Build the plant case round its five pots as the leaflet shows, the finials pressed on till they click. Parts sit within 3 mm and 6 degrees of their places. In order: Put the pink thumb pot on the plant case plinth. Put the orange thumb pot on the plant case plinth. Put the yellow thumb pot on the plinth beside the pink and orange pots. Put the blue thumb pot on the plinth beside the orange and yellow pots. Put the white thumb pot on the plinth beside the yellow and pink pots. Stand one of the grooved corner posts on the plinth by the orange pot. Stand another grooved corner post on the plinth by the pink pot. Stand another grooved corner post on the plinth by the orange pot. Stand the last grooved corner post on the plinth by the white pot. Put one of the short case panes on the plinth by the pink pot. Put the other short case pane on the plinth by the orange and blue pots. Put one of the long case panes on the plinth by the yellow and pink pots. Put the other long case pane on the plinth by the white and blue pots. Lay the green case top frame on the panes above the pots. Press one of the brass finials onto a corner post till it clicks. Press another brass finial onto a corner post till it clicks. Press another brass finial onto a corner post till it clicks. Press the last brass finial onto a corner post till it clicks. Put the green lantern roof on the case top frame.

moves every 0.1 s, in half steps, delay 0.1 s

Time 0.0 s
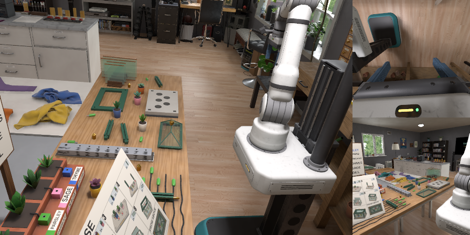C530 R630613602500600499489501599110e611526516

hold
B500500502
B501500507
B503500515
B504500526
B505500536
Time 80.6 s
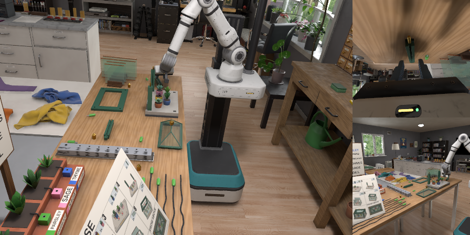C530 R487672667480571568404500471036e538547643

R500550500500502500500
R500550500
R500536500
R500516500498500501474
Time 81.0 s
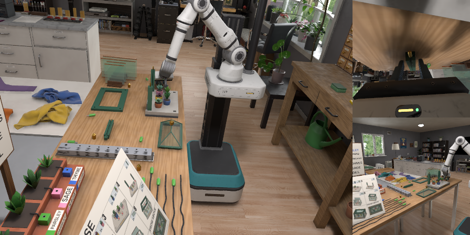C530 R487682667480571568404500472036e531553641

R500504500
hold
hold
hold
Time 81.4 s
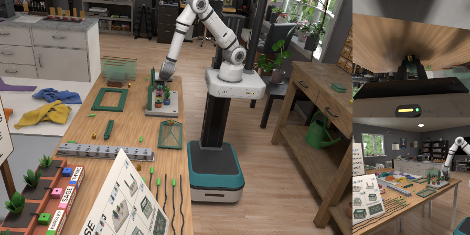C530 R487683667480571567404500472022e530555640

hold
R500496500
R500476500
R502452499
R503426490496500498500
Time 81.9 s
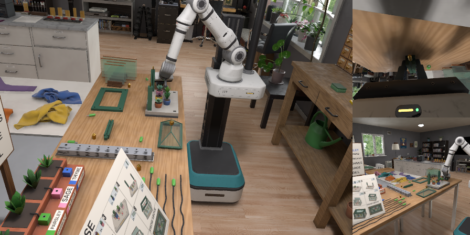C530 R487681667480571567404500472022e531553641

R505410481489502496500
R511400462477504493500
R514396446466506491500
R517394437460508490500
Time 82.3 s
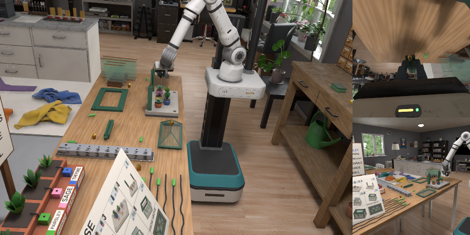C530 R488663662483577561404500473022e546541647

R518396434460508490500
R519400425459508489500
R521404416456508488500
R525416403453508491500
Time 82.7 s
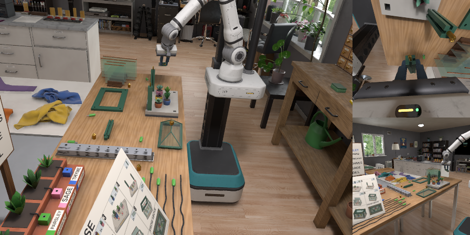C530 R492644650490591540403499478022e565530655

R526428392453508491500
R529446380453508491500
R531462373453508491500
R532478370454508492500
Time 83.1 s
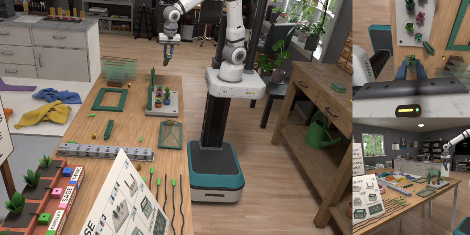C530 R498626626499600504401500484022e575527658

R531488369455508494500
R532494367455510494500
R532498367456508496500
R531502376456508496500
